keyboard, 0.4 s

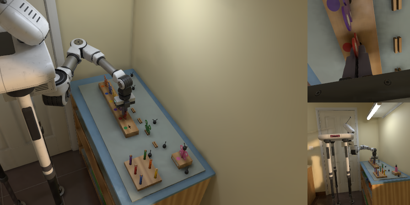R -76 1035 1080, 0 100 0, 89 0 45, 2. Base. Camera 1117, 6 66 75, 100 -9 0

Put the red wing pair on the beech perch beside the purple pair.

> r1 z18
